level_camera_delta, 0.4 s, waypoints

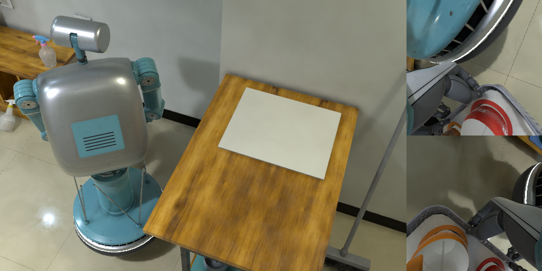R -401 1961 1552, -36 84 40, 57 54 -62, 0, tips 16 37 124, 22 50 125, 4 51 125. L -522 1961 1444, -21 82 54, -66 -53 54, 0, tips 16 -40 124, 21 -52 125, 3 -55 125. Base. Camera 2151, 0 77 64, 100 0 0

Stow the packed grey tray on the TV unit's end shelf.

R501500501501500500500t503531486i497481491m501489494 L499500500501499501500t503473487i499516493m502509496 B574438569
